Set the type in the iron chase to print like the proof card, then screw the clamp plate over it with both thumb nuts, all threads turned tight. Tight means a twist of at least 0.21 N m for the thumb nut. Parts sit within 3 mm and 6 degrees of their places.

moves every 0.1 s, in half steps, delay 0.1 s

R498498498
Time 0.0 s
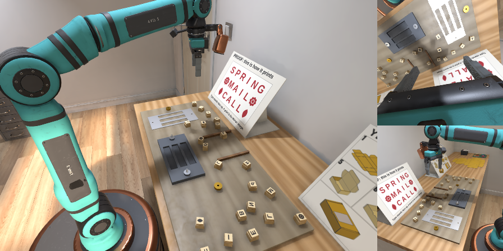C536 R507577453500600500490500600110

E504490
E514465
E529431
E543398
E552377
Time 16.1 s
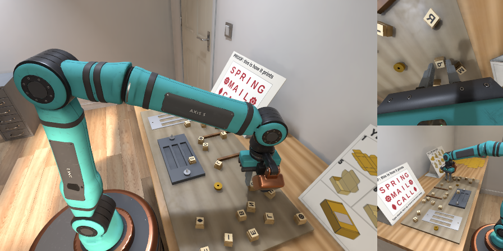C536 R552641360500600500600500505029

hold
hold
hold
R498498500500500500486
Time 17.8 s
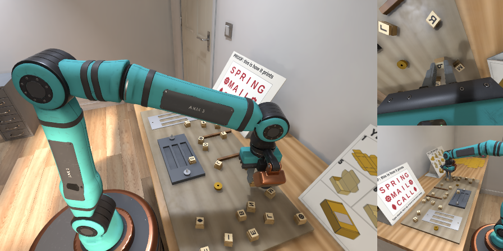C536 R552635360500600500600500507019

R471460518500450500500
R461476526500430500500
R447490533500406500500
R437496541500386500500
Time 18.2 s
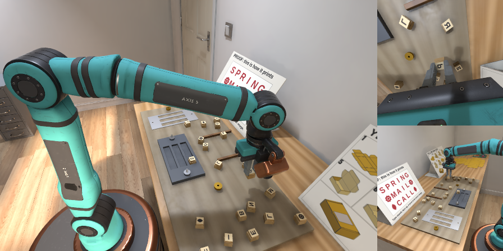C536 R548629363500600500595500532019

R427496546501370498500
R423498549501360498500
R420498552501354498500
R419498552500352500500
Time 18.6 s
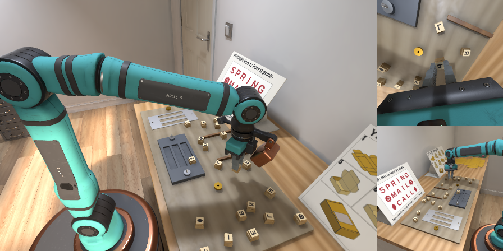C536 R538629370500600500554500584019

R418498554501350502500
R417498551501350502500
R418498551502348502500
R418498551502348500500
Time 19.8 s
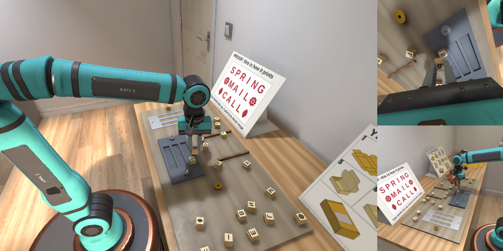C536 R503630392500600500400500491019

R476516515502458500500
R484514507500476500500
R491508504500488500500
hold
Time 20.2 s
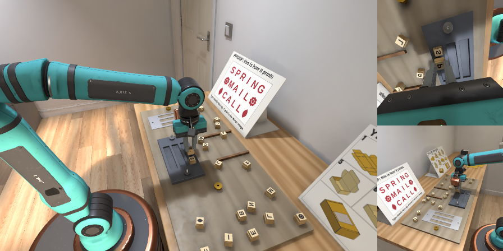C536 R500632394500600500405500469019

hold
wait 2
R500506500
R500514500
R500524500
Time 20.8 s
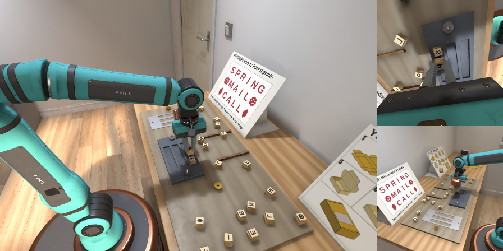C536 R500633395500600500406500467019

R498530499
R498530499
R496528499
R499522497
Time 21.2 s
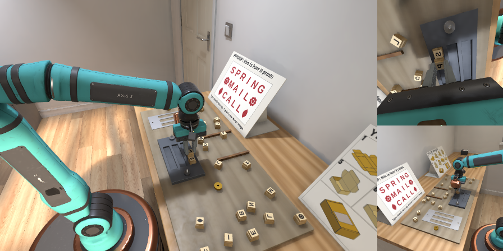C536 R500637395500600500406500467019

R499516497
R499510497
R498506499
hold
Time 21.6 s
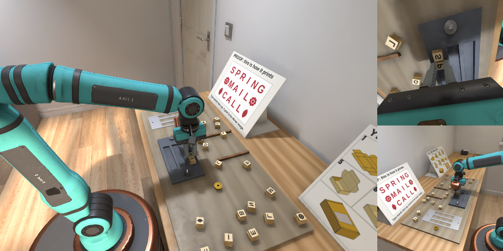C536 R500640394500600500406500467019

hold
R498500499500500500515
R498500499500500500507
hold
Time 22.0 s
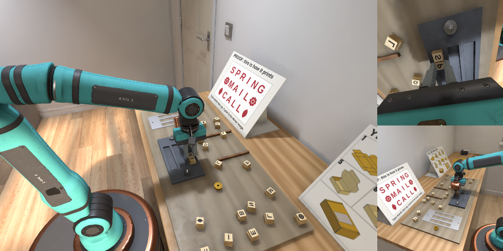C536 R500641394500600500406500467029

hold
hold
R498488499
R500478500
R510462497500498500500
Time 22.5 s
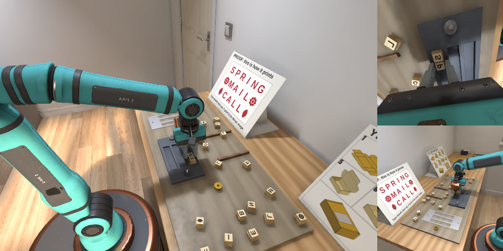C536 R500641394500600500406500467026

R525452494500494500503
R563454488500488500500
R603464479500482500500
R640480473500478500500
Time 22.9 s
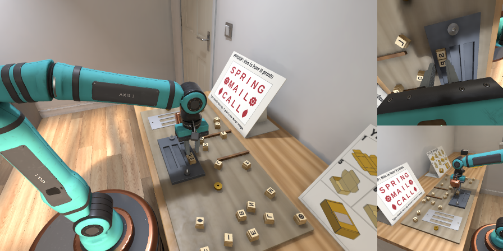C536 R503635394500600500406500465026

R664492467500474500500
R675500465500470500500
R677504463498470499500
R664510467498472499500
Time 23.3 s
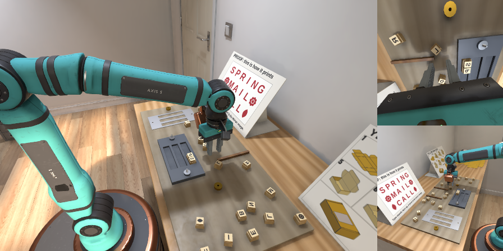C536 R526633389499600501411500453029

R644512471498476499500
R603510480499482497500
R562508487
R529504494
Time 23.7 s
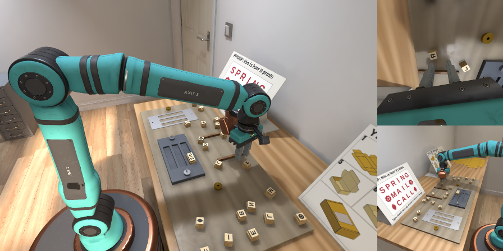C536 R549634385499600500419499442029

hold
hold
R500498500500500500500
hold
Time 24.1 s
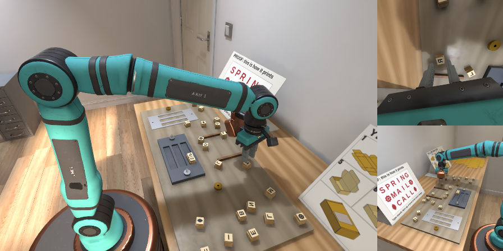C536 R553635384500600500420500440029

hold
R497506500
R497516500500498500500
R497528500
R498534499
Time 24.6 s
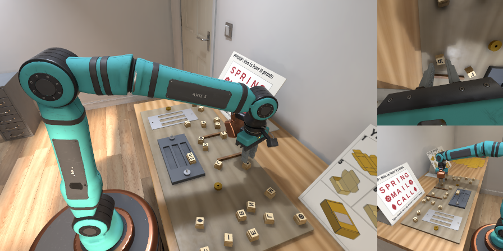C536 R553636384500600500420500440029

R498532499
R497524498
R497514500
hold
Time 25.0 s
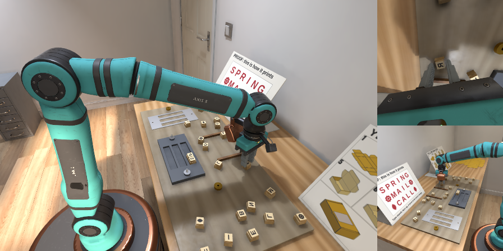C536 R553641384500600500420500439029

hold
hold
R498498499500500500486
hold
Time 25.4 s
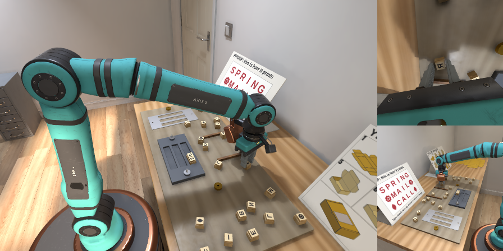C536 R553642384500600500420500439025

hold
hold
R497498500500500500494
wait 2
R498484499
R498470499
R494446501
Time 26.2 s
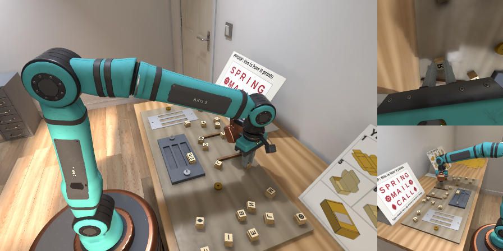C536 R553642384500600500420500439019

R488430503500502500500
R462428511500506500500
R433440519500512500500
R394460531500518500500
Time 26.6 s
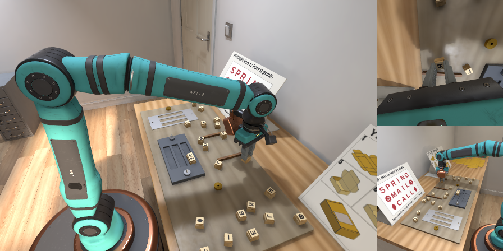C536 R550632385500600500420500441019

R366476539500522500500
R344490543500524500500
R335498546500526500500
R332504546502526501500
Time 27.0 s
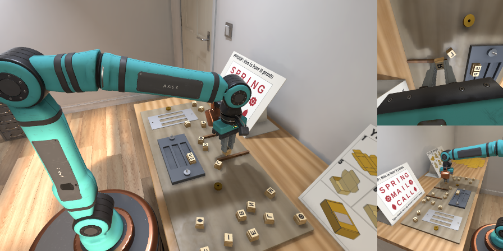C536 R531629390500600500413500450019

R335510546502526501500
R351516541502524501500
R376518535502520501500
R414518524501514503500
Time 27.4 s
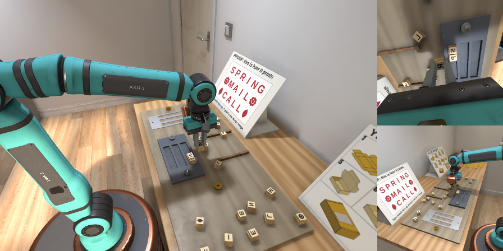C536 R507630397501600500408500462019

R447514513501510503500
R474508507
R489504502500502500500
hold
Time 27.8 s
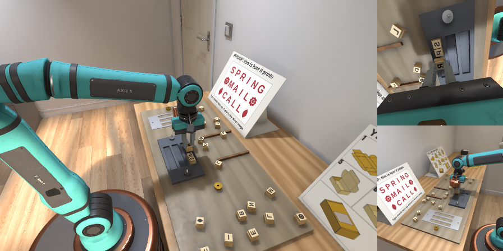C536 R498633400499600500406499467019

hold
R498498499
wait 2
R497504501
R497512501
R497524501
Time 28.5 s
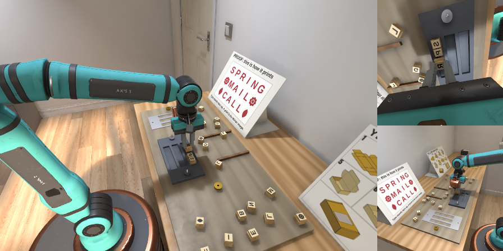C536 R498633400500600500406500467019

R498530499
R498532499
R499528497
R499522497
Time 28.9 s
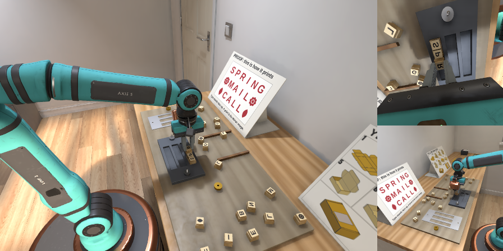C536 R498637400500600500406500467019

R499516497
R499510497
R499506497
hold
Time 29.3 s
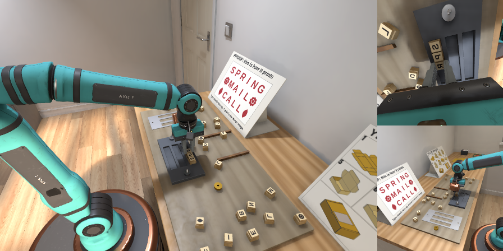C536 R498640400500600500406500467019

hold
R498500499500500500515
R498500499500500500507
hold
